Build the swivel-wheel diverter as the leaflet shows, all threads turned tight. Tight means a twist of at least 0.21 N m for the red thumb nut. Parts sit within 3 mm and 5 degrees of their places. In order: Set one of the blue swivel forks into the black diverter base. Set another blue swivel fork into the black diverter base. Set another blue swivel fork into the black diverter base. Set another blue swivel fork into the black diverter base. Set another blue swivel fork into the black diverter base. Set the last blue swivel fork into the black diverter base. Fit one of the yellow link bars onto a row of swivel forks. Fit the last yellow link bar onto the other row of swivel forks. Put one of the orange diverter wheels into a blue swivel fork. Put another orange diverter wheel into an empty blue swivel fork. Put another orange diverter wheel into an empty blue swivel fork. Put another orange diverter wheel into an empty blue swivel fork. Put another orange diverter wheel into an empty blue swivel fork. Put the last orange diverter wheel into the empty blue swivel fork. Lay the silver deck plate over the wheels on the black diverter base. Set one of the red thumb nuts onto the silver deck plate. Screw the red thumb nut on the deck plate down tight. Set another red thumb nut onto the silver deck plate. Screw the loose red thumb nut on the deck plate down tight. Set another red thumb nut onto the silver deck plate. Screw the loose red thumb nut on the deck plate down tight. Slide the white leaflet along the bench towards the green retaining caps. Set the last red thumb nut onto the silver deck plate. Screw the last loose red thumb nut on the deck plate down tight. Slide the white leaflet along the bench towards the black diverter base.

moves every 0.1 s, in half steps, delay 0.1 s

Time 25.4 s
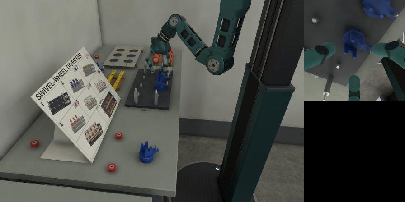C533 R512632516500600500599500486062t500461653i534519652m466520652e571603471

R500500502 B500500446
B500500435
B500500430
B500500428
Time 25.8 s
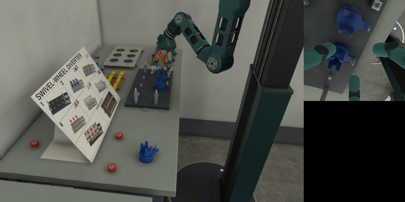C533 R521632529500600500595500470062t500461653i534519652m466520652e571603474

B500500432
B500500440
B500500452
B500500467
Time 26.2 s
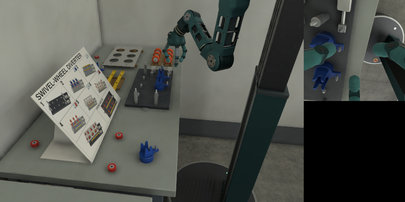C533 R533632542500600500588500452062t500461653i534519652m466520652e573603478

B500500483
R498500498 B504500499
B515500511
B529501520
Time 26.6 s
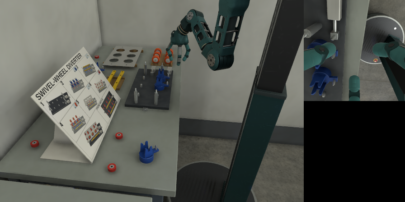C533 R536632544500600500586500449062t500461653i534519652m466520652e573603480

B542501527
B552502532
B559502537
B563502540
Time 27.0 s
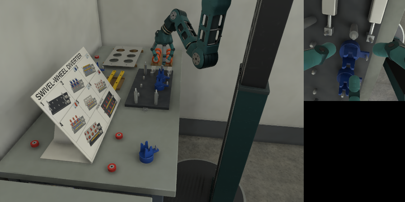C533 R512632546500600500590500456062t500461653i534519652m466520652e557603484

B564502539
B562502539
B555502536
B547502530
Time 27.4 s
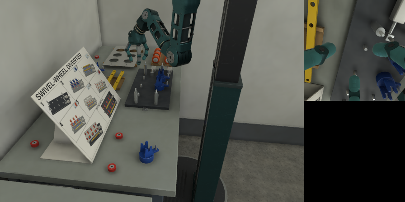C533 R478632545500600500594500467062t500461653i534519652m466520652e531603489

B536501522
B524501513
hold
hold
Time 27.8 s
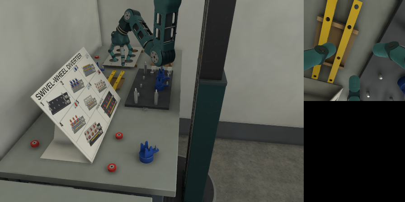C533 R460632542501600500596499472062t500461653i534519652m466520652e514603490

hold
hold
hold
hold
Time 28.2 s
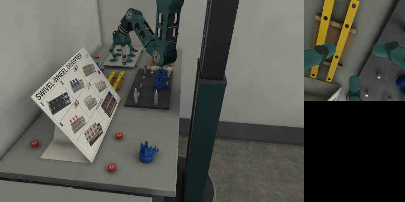C533 R462632543500600500596500472062t500461653i534519652m466520652e514603490

hold
hold
hold
hold
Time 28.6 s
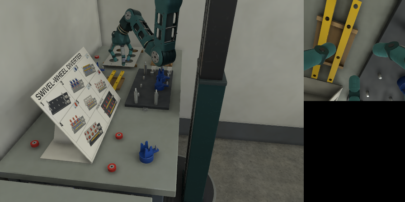C533 R462632542500600500596500472062t500461653i534519652m466520652e514603490

hold
R476504492500488500500
R454506481498474500500
R436506472498458500500
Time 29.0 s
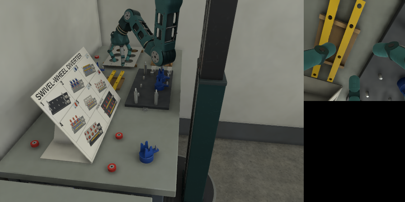C533 R459632541500600500598500478062t500461653i534519652m466520652e514603490

R430506469498448502500
R429508467496444503500
R433508467494442503500
R435508466497440505500
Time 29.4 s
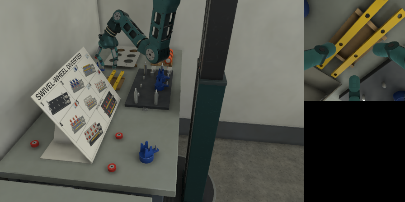C533 R445634535500600498599500515062t500461653i534519652m466520652e507602496

R439508466497440505500
R445506463497442505500
R447506462497440505500
R449506462497440505500
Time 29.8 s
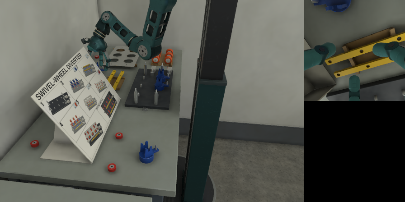C533 R432636527499600496583504556062t500461653i534519652m466520652e498600501

R449506462497440505500
R449506462497442505500
R451506460497442507500
R450506456497442507500
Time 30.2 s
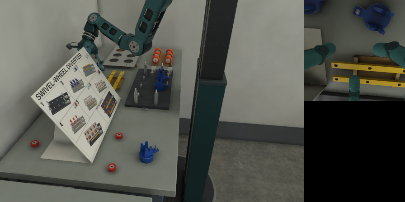C533 R421637519498600493551507586062t500461653i534519652m466520652e488596505

R451506452497442507500
R451506450500442510500
R453506449501444516500
R452506447501448520500
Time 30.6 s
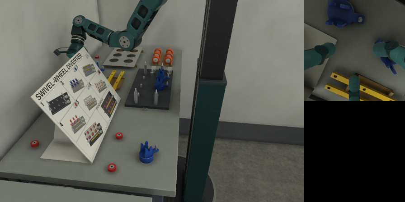C533 R410638509495599491510509599062t500461653i534519652m466520652e476591505

R456506447503454518500
R462506454502464512500
R470504465501474504500
R483502483500486500500
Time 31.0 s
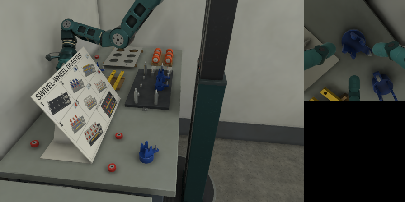C533 R402640498488599490479507597062t500461653i534519652m466520652e469587502

R493500495
hold
hold
hold
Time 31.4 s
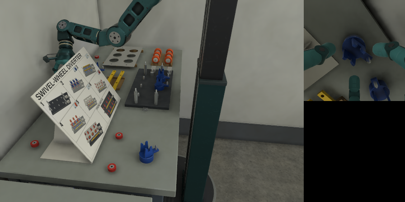C533 R400640497489599489475507596062t500461653i534519652m466520652e465585502

hold
R498524500499500496500
R498550500498502490500
R498566500498502488500
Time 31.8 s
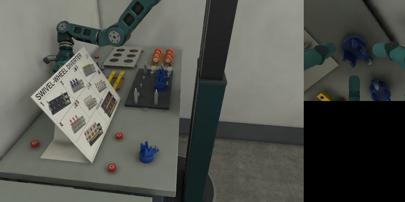C533 R400643497491599489475508597062t500461653i534519652m466520652e465584502

R498570500498500490500
R500558500
R502540500502500498500
R502520500
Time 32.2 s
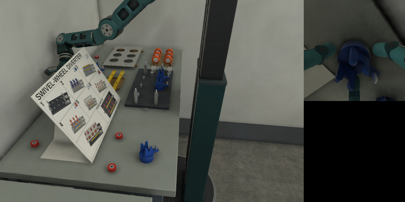C533 R400656497497599488476511597062t500461653i534519652m466520652e458578504

R502506500500500500500
hold
R500500500
hold
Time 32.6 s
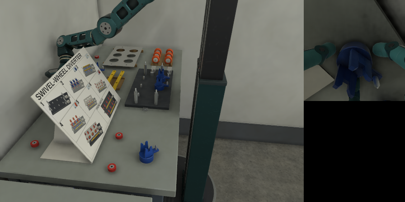C533 R400658497497599488476511597062t500461653i534519652m466520652e456576504

hold
Rt500503500i498499501m502499500
Rt500505500i494496501m507496500
Rt500505500i495497500m505497500
Rt500505500i495497500m504498500
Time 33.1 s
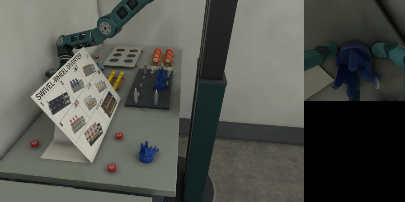C533 R400658497497599488476511597056t500463653i532518653m468518652e456576504

Rt500505500i496498500m504498500
Rt500506498i492495497m508496497
Rt500514495i482490492m518490493
Rt500521491i474485486m526485487
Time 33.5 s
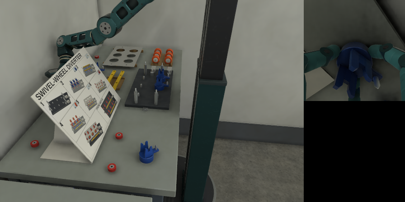C533 R400658497497599488476511597047t500468653i527516653m472516652e456576504

Ri474485487m526485487
hold
R500494500
R500478500500502500500
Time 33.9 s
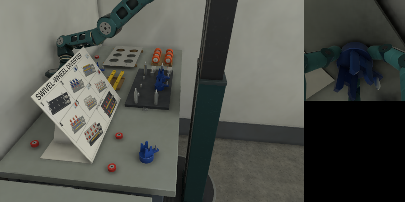C533 R400658497497599488476511597043t500470651i526515651m474515652e456576504

R502460502500506500500
R517446515502516500500
R533440529502524498500
R550454542502530498500
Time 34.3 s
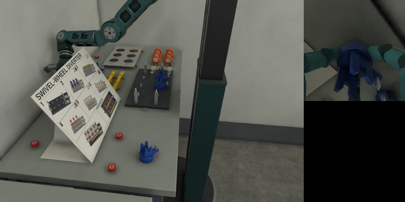C533 R401650498496599489482510598043t500470651i526515651m474515652e462582503

R560472553502534498500
R565486558502536498500
R563490558502538498500
R560492553502538498500
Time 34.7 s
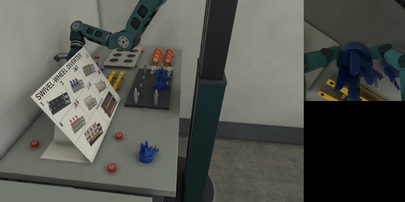C533 R413643508495599491505509599043t500470651i526515651m474515652e477591504

R559492549502536498500
R558492545502536498500
R560492542502538498500
R560492541502538500500
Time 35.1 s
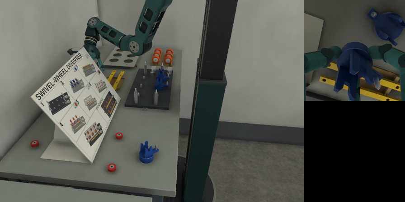C533 R425642519494600493532508594043t500470651i526515651m474515652e489597504

R559492539502536500500
R559492535502536500500
R560490532502536498500
R562490530502536500500
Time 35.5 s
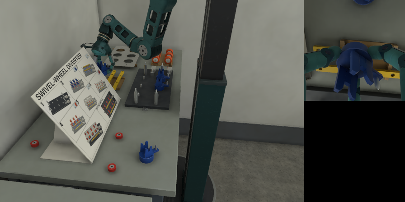C533 R438640527493600496556507582043t500470651i526515651m474515652e500600502

R562490528502538500500
R565490525502538500500
R567490523502536500500
R568490521502536500500
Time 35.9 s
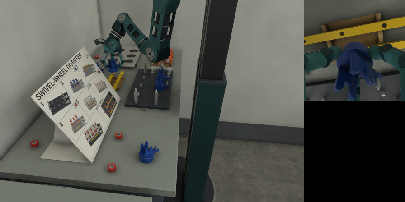C533 R451638533492600499577507564043t500470651i526515651m474515652e509602496

R568490519502536502500
R572488516500538502500
R575488513500538502500
R581488510500536500500
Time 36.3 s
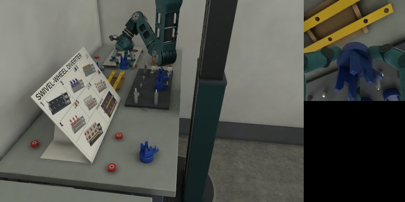C533 R466635537491600502591508541043t500470651i526515651m474515652e515603489

R585492508500536500500
R582514504500536502500
R574544504500534502500
R551558501502528500500
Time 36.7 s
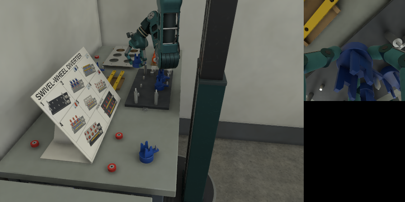C533 R484635539489599504598510515043t500470651i526515651m474515652e518602479

R524558500502520500500
R506540501500510498500
R500518500
hold
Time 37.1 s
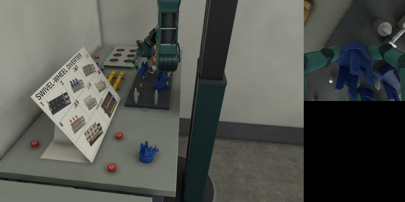C533 R490646539490599506599511500043t500470651i526515651m474515652e517601471

hold
R498510500497500496500
R498522502495502493500
R498528502m526486486
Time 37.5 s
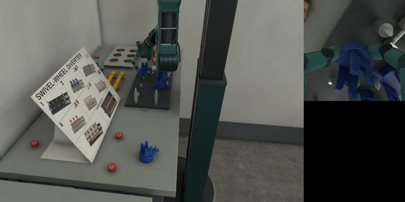C533 R490647540491599505600509499043t500470651i526515651m474515652e517601471

R500526500498500498500
R500526500
R500522500
R500514500
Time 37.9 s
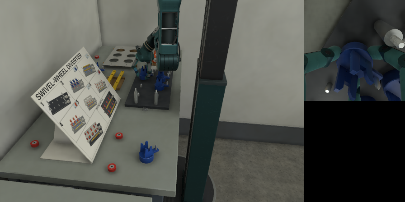C533 R490653540493600503600507499043t500470651i526515651m474515652e517602472

hold
hold
Rt500514495i480489491m520489491
Rt500505499i493496498m507496498
Rt500499500i501500500m499500500
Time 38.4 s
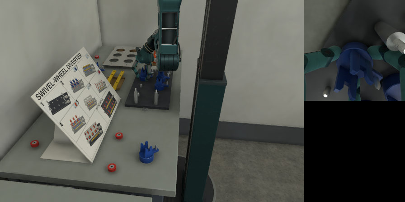C533 R490654540493600503600507499045t500469652i526515652m473515652e517601472

Rt500499500
Rt500498500i501501500m499501500
Rt500498500i501501500m498501500
Rt500494500i505503500m495503500
Ri506503500m495503500
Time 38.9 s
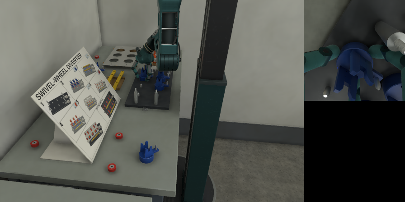C533 R490655540493600503600507499050t500466652i529516652m471517652e517602472

hold
Rt500498500
R500496500
R500480500
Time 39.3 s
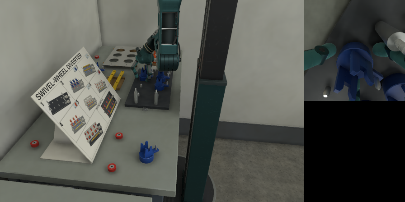C533 R490655540493600503600507499061t500461652i534520652m467519652e517601472

R500460500
R498434500
R492418503m499500501
R471418511500498498500i500500501
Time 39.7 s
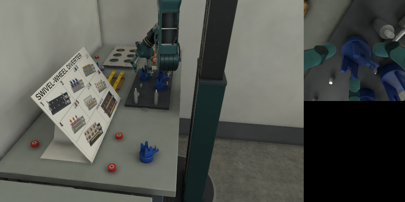C533 R490644540493600503600507499061t500461652i534520652m467519652e517602473

R448430519499496496500
R425460527497494496500
R410488534498494498500
R402506535498494498500
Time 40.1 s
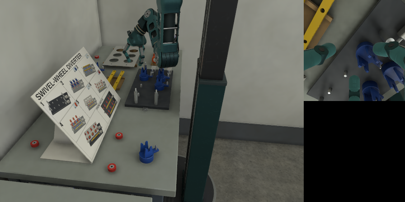C533 R478632544496600502600504502062t500461652i534520653m466520653e517603484

R402510535500494498500
R402512535500494500500
R402512535500494500500
R404514535500494500500
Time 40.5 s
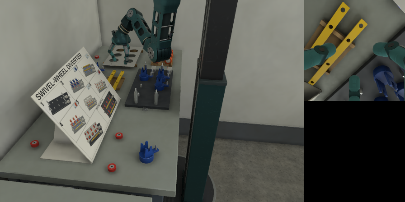C533 R457634551497600501600503506062t500461652i534520653m466520653e510602498

R404514535500494498500
R404514535500494498500
R404512535500494500500
R408512534500494500500
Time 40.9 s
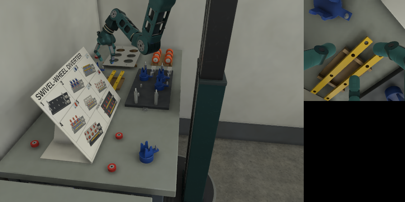C533 R437637559500600500599500511062t500461652i534520653m466520653e497598510

R414510533500494500500
R433508526
R452506518
R477504510
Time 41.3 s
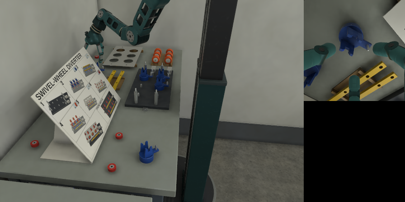C533 R421639565500600500599500514062t500461652i534520653m466520653e485590520

hold
R502500500
hold
R500504500
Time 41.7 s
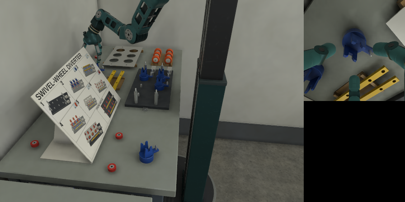C533 R419639565500600500599500514062t500461652i534520653m466520653e483588521

R498524502
R498548502
R498566502500498500500
R500570500
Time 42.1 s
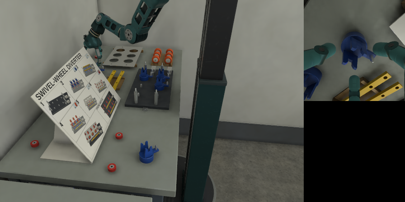C533 R419646566500600500599500514062t500461652i534520653m466520653e483588521

R500558500
R500542500502500500500
R500522500
hold
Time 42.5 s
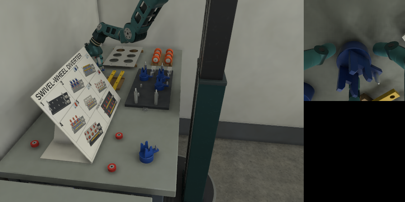C533 R419658566500600500599500515062t500461652i534520653m466520653e482587522

hold
Rt500502501i497498500m503498500
Rt500507501i495497500m505497500
Rt500509501i495497500m505497500
Rt500506500i495497500m505497500
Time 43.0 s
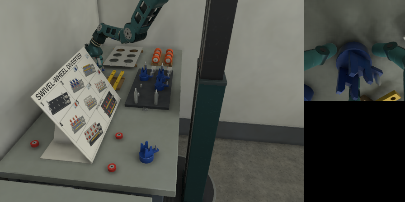C533 R419658566500600501599500514056t500464653i532518653m468518653e482587522

Rt500502499i498499499m502499499
Rt500509497i489494496m512493496
Rt500517494i480488491m521488491
Rt500522491i474485487m527484487
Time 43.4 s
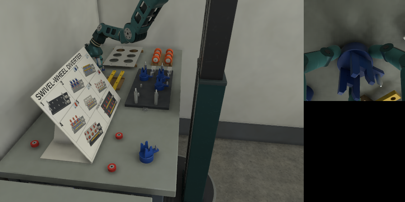C533 R419658566500600501599500514046t500469652i527516652m472516652e482587522

Ri476486488
Rt500519492i478487489m524486488
R500496500t500517493i480488490m523487489
R500480500t500516493i480489491m522487490
